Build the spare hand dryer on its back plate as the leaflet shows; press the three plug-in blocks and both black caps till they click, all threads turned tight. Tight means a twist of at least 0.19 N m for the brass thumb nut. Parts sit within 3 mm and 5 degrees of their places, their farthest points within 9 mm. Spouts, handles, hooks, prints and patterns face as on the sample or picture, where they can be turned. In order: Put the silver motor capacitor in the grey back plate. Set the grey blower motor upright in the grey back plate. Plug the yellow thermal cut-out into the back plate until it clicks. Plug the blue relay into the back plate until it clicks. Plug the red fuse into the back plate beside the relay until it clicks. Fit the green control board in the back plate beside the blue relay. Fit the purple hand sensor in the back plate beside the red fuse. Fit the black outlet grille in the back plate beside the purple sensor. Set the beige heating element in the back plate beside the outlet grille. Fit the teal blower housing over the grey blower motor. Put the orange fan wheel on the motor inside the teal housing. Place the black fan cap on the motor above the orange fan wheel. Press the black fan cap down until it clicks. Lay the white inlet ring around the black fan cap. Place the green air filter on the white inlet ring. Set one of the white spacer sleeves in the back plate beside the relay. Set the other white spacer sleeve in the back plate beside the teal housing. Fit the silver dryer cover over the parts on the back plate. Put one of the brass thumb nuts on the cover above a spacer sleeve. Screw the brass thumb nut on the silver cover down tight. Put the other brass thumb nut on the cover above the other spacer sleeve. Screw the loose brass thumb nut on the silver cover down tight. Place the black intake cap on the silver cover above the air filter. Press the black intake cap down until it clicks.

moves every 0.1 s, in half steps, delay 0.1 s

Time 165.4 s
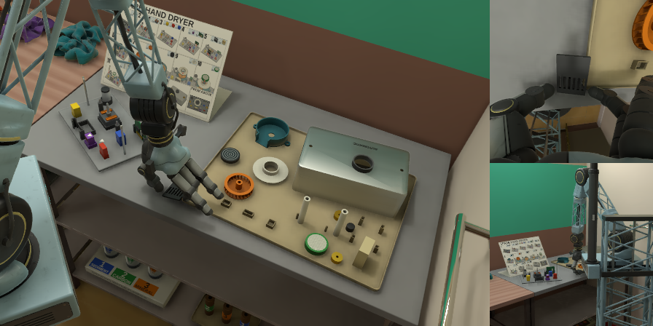C546 R470735452514599493588484455061t500457668i530622659m500541670r470624657e435556434

R501520498m500494493
R501514498m500493495
Rt500501498m500492498
R497506501t500500499m500492499
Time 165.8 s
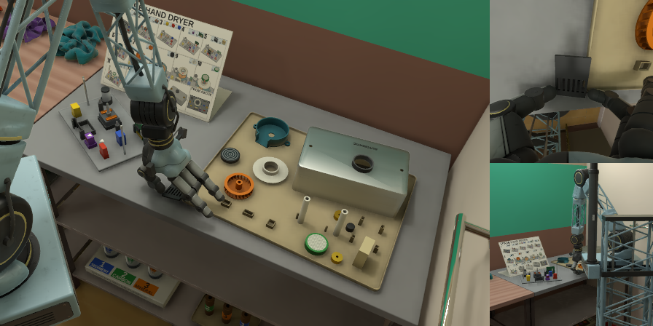C546 R471737452514599492588484455053t500463660i530624657m500538661r470624657e435558436

Rt500501499m500493500
Rt500502499
Rt500499502m500499500
Rt500501502i500497503m500496499r500498502
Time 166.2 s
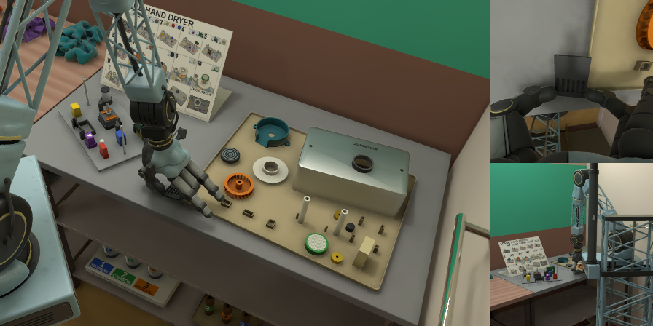C546 R471738452514599492588484455048t500463658i530625657m500534660r470624657e435558437

Rt500503502i500493506m500495499r500493506
Rt500503500i500493506
Ri500492506r500492506
Ri500492506r500492506
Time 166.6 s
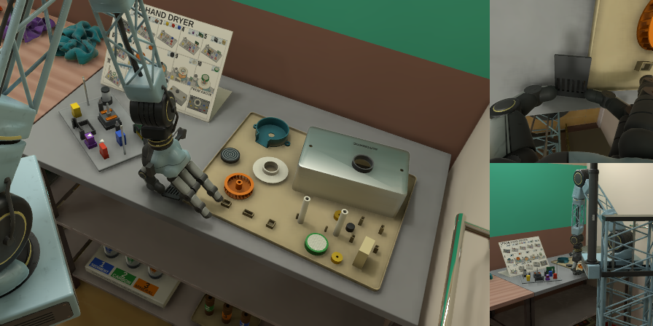C546 R470738452514599492588484455047t500463660i530619662m500533659r470619662e435558437

Ri500492506r500492506
Ri500492505r500492505
Ri500492505r500494504
hold
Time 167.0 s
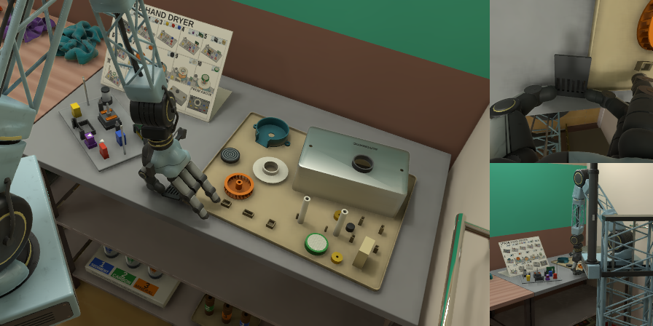C546 R470738452514599492588484455047t500463660i530610668m500533659r470610668e435558437

Ri500493504r500495503
R500498500r500497502
R500492500
R500486500t500503498i500498501m500495499r500498501e507488481
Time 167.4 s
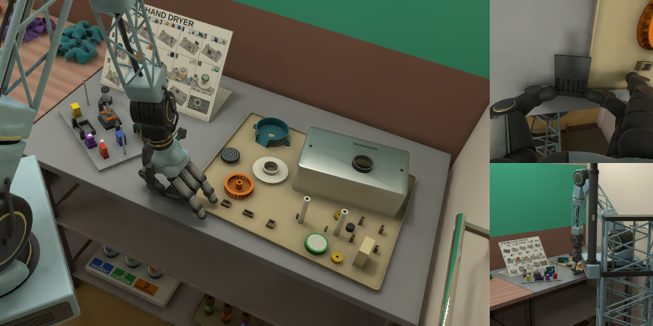C546 R471738452514599492588484455047t500463660i530602673m500533659r470605672e435558437

R501484498r500499500e506486479
R501484498e502488482
R500486500r500499500e498490487
Rr500497501e499494491
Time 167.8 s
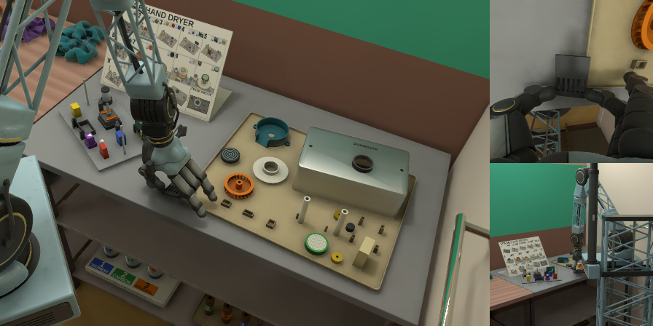C546 R471735452514599492588484455047t500463660i530601674m500533659r470603673e436556433

R500496500
hold
hold
R500488500
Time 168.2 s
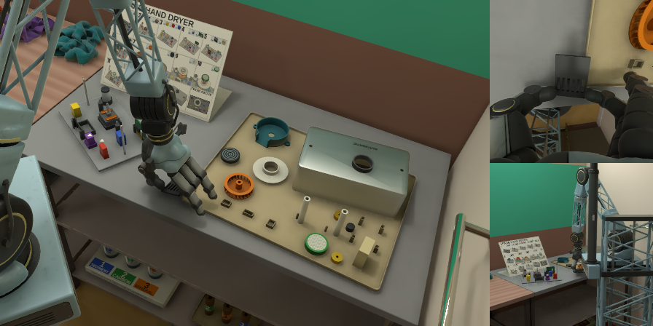C546 R471734452514599492588484455047t500463660i530601674m500533659r470600674e436555432

R503474499500498500500
R506456500496488499500
R513446500491478497500
R516452502487470495500
